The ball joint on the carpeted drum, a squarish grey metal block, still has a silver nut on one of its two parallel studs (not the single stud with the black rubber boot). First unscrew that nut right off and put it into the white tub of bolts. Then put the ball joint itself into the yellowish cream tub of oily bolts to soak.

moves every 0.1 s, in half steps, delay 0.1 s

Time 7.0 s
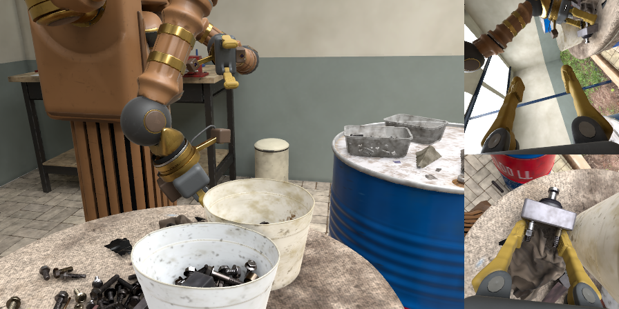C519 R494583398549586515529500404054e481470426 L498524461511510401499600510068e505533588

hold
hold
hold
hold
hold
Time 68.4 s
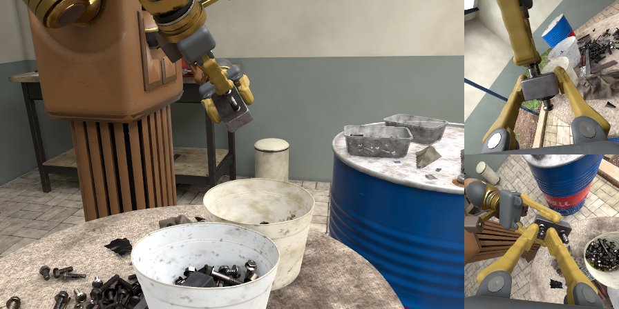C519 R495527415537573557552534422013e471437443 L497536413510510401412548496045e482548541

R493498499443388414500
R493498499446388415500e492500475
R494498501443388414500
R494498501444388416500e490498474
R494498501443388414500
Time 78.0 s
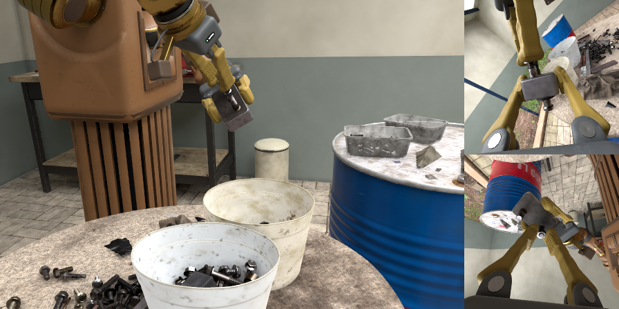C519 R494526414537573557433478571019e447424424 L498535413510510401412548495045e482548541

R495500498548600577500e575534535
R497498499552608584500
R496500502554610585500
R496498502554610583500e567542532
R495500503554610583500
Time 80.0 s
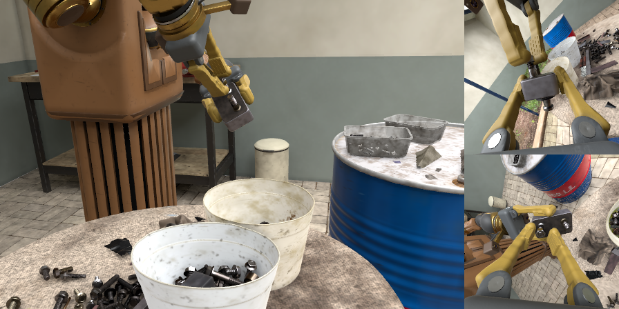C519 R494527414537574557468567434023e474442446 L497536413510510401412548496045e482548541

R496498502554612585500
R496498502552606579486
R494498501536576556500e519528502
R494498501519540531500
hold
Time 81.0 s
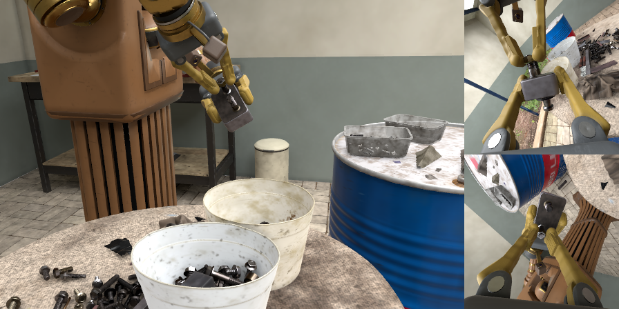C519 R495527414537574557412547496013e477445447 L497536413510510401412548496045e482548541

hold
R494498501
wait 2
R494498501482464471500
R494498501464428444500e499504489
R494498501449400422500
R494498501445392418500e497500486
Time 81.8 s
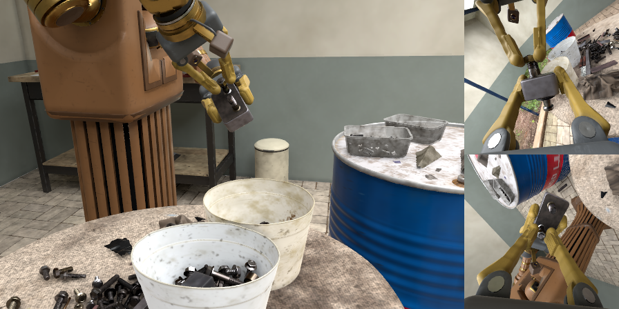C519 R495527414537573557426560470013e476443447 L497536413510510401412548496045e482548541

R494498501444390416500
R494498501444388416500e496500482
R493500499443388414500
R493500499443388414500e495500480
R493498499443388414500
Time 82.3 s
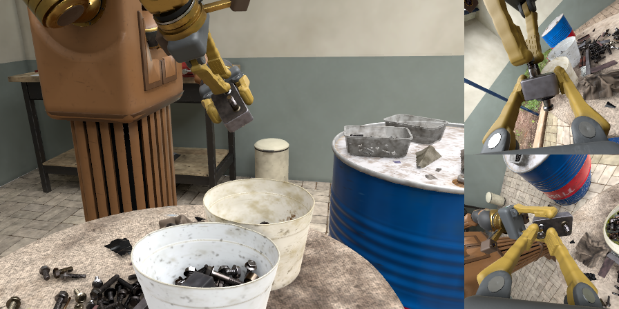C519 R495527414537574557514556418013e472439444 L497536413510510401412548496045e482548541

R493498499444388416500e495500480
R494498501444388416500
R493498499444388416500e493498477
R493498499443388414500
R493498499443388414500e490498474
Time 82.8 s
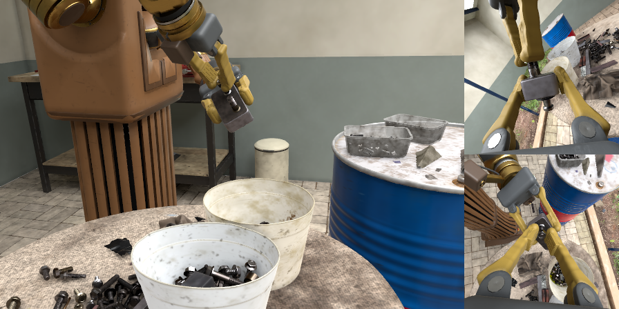C519 R495526414537573557588492453013e468435440 L497536413510510401412548496045e482548541

R493500499443388414500
R493500499444388416500
R496498500444388416500e485498469
R493498499444388416500
R493498499443388414500e484498468
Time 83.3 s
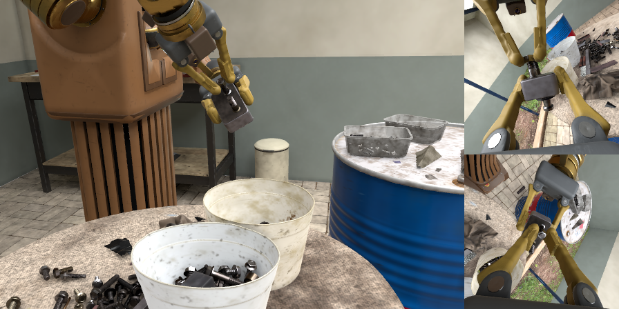C519 R495526414537573557567437539013e461430435 L497536413511511401412548496045e482548541

R493498499443388414500
R493498499443388414500e481500460
R496498500446388415500
R496498500446390415500e476504456
R496498500447396419500
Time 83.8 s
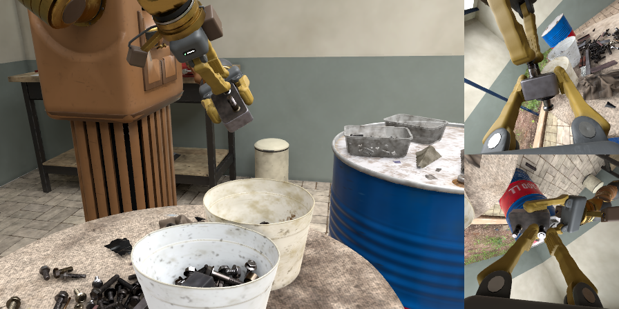C519 R495526414536574557473450582013e452426428 L497536413511510401412548496045e482548541

R493498499460424441500
hold
hold
hold
hold
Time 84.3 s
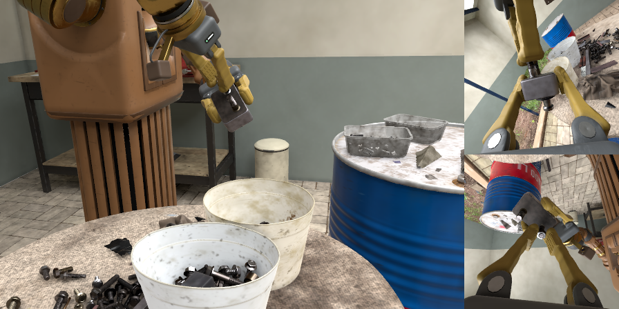C519 R495526414537574557430482569013e447424424 L497536413510510401412548496045e482548541

hold
R494500501518536527514e545526511
R494500501535572554510
R496498502548600577500e576534537
R496498502554608583500
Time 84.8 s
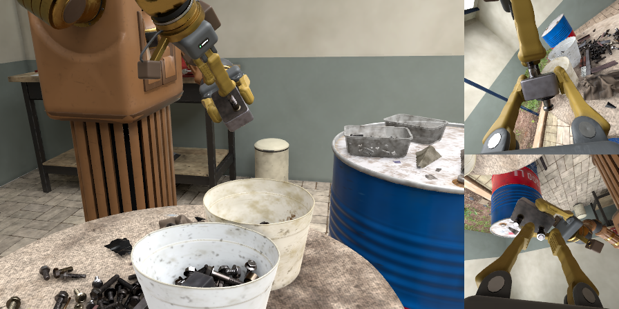C519 R494526414537574557462456581023e452426428 L498536413511510401412547495045e482548541

R496498502554610585500e572540534
R496498500554610585500
R496498502554610583500e561542530
R496498502554610583500
R495498503554610585500e554544525
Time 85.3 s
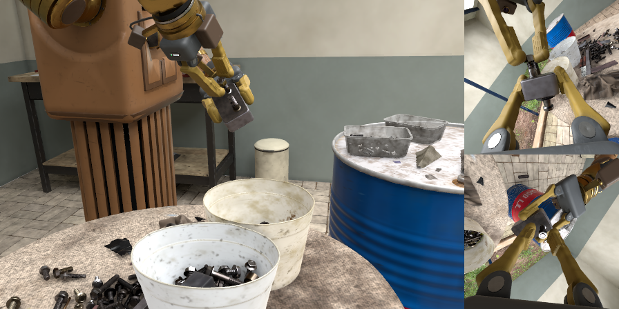C519 R494526414537574557557434549023e461430435 L498536413511510401412548496045e482548541

R496498502554612585500
R496498502554610585500e547544519
R496498502554612583500
R496498500554610583500e542542513
R496498500554612583500
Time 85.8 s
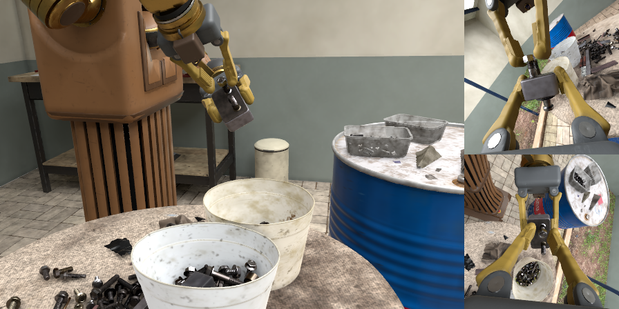C519 R494526414537574556591483464023e468434441 L498536413511510401412548496045e482548541

R496500500556610584500e539542512
R496500502556610584500
R495500503556610584500e534542510
R495498503554610583500
R495498503554610585500
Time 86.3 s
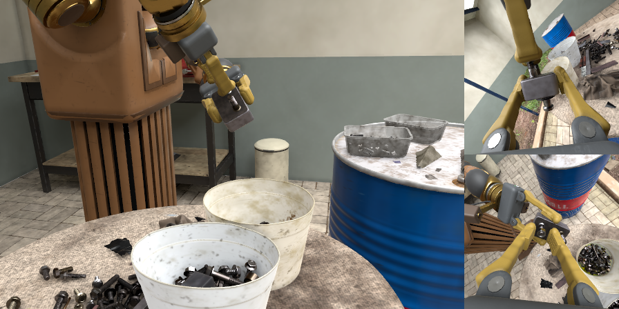C519 R494526414536574557527550418023e473439444 L497536413511510401412548496045e482548541

R496498500554612585500e529536508
R496498500554612585500
R496498500554610585500
R496498502554610583500e509516496
R496498500552604579486
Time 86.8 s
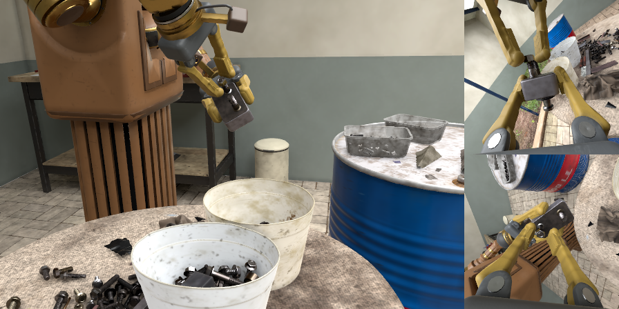C519 R494526414537574557434564460023e475442446 L498536413510510401412548496045e482548541

R494498501536576556500
R494498501519540531500
hold
hold
R494500501500500500495
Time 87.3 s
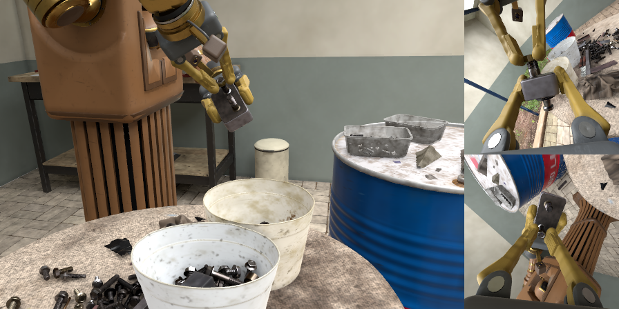C519 R495526414537574557412547496013e475442446 L497536413510510401412548496045e482548541

R494500501500500500504
hold
L495496503
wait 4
R494498501481462474500
R494498501462428445500
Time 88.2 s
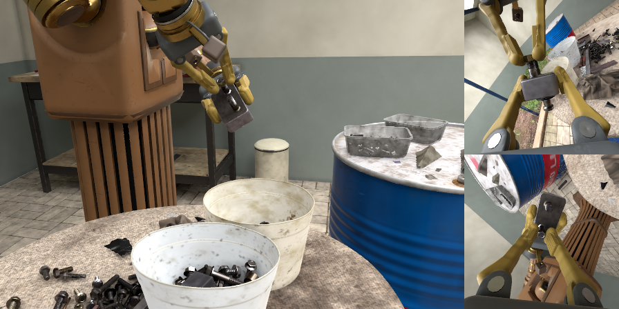C519 R494526414537573557412548496013e475442446 L497536413510510401412548496045e482548541

R494498501449398422500e497500484
R494498501446390417500
R494498501444388416500
R494498501443388414500e492498479
R493498499443388414500
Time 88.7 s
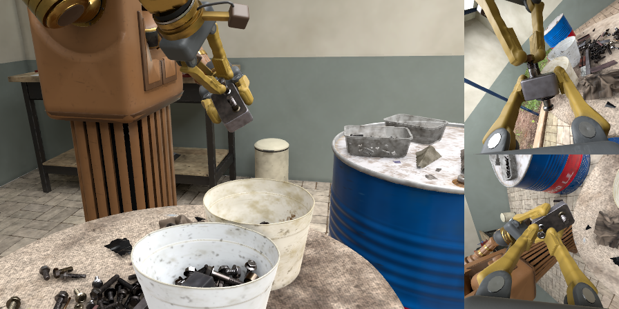C519 R495526414537574557474567430013e471438443 L497536413510510401412548496045e482548541

R493498499443388414500
R494498501444388416500e492498475
R494498501444388416500
R494500501443388414500e491500473
R494500501445388413500
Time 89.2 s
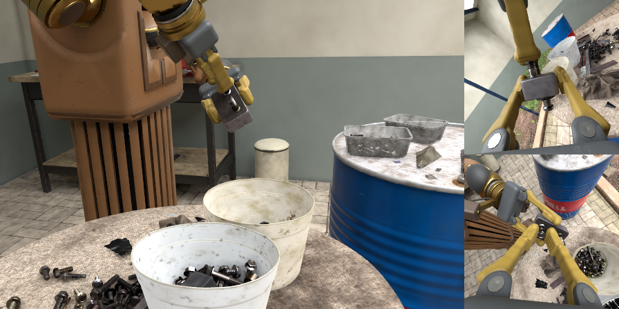C519 R495526414537574557567521429013e466433439 L497536413510510401412548496045e482548541

R493500499443386414500
R493498499443388414500e484498468
R493498499443388414500
R493498499444388416500
R495498498443388414500e480500463
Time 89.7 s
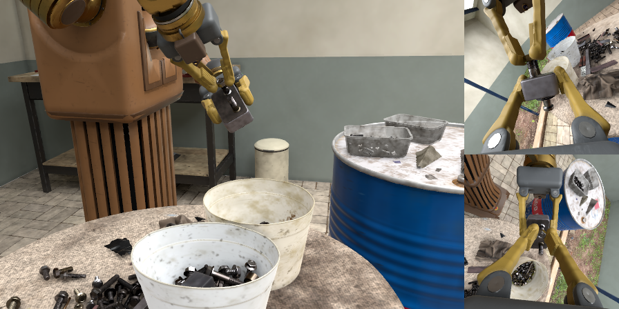C519 R494526414537573557588452504013e458428433 L497536413510510401412548496045e482548541

R493498499443388414500
R493498499443388414500
R494498501443388414500e474504455
R493498499443388414500
R493498499443388414500
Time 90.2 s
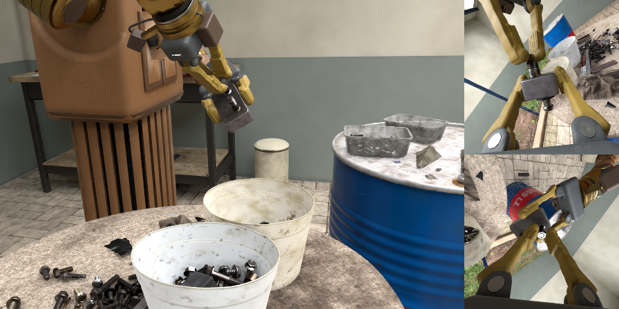C519 R494526414537573557514435575013e448425425 L497536413511510401412548496045e482548541

R496498500443388414500e469512446
R494498501447394419500
R494498501463424442500
R494498501478460468500
R494498501492486488500
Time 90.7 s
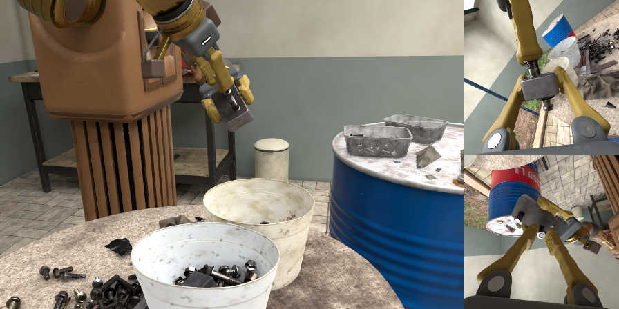C519 R494526414537574557433479571013e438424416 L497536413511510401412548496045e482548541

hold
hold
hold
R494500501518534527514
R494500501532568553510e576520532
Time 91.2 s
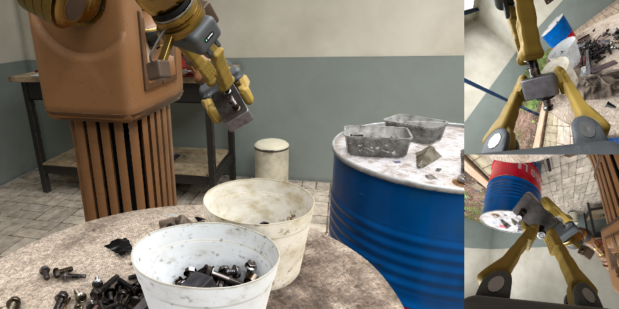C519 R494526414537573557430481569013e438424416 L497536413510510401412548496045e482548541

R496500500547596575500
R498498501550604580500
R496498502552606579500e584530544
R496498500552606579500
R495498503552606579500
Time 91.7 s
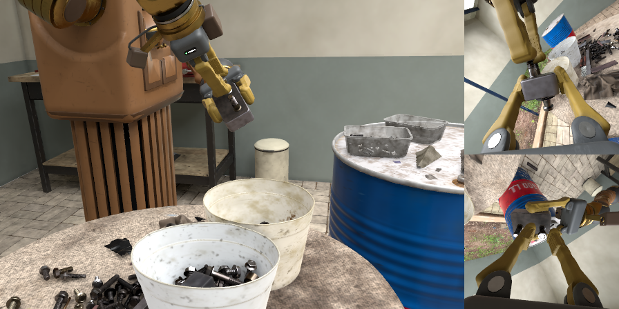C519 R494526414537574557508437577023e450425427 L498536413511510401412548496045e482548541

R496496502553606581500e571538532
R496498502553606581500
R496498500553606581500
R496498502552606579500e559542525
R496498502552606579500
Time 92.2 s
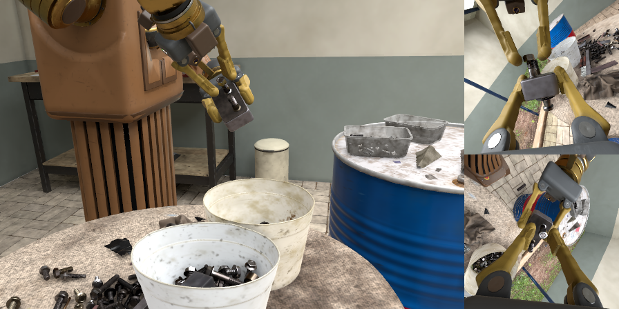C519 R494526414537574557584448514023e459429434 L498536413511510401412548496045e482548541

R495498503553606581500
R496498502553606581500e549542519
R496498500553606581500
R496498500552606579500e546544518
R496498502552606579500
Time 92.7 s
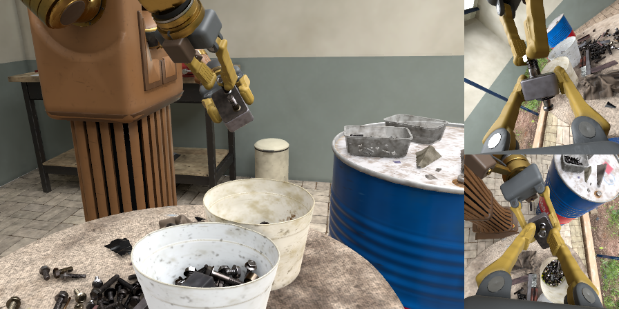C519 R494526414536574557577511437023e466433439 L497536413511510401412548496045e482548541

R495500503552606579500
R496498502553606581500e537540511
R494500501550600576486
R496498500535572554500
R496498500518538529500
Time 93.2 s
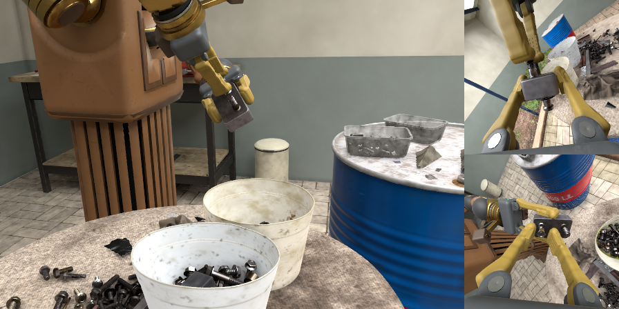C519 R494526414537574557495563422015e471438443 L498536413511511401412548496045e482548541

R496498500
hold
R496498500500500500495
R496498500500500500504
hold
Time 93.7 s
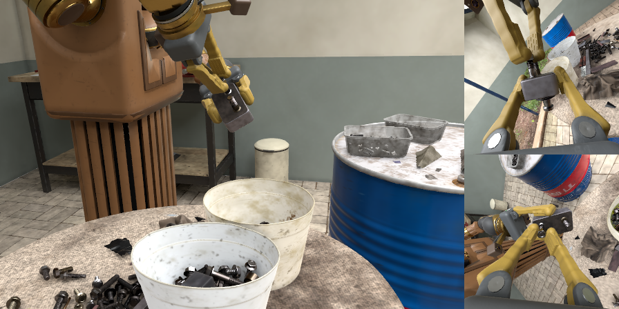C519 R494526414537574557482566427013e471438443 L498536413511511401412548496045e482548541

hold
hold
hold
R494498501482466473500e508514494
R494498501465432446500
R494498501451404426500
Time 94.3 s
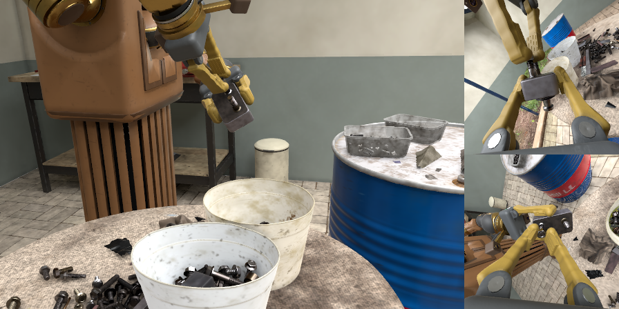C519 R494526414537574557501561421013e471437443 L497536413511510401412548496045e482548541

R496498500448396421500e491498478
R496498500447394419500
R496498500447394419500e493500477
R496498500447394419500
R494498501447394419500
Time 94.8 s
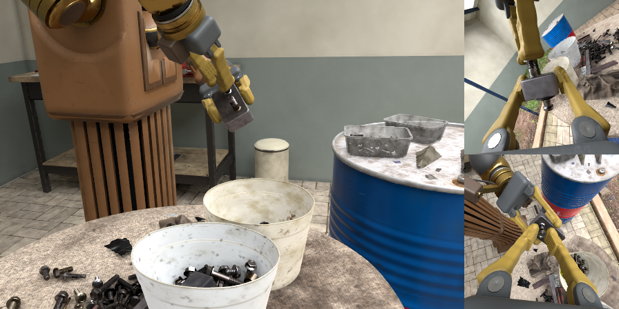C519 R494526414537574557581505441013e466433439 L497536413510510401412548496045e482548541

R494498501447394419500e488498470
R494498501447394419500
R494498501447394419500
R494498501446394420500e484500468
R494498501447394419500
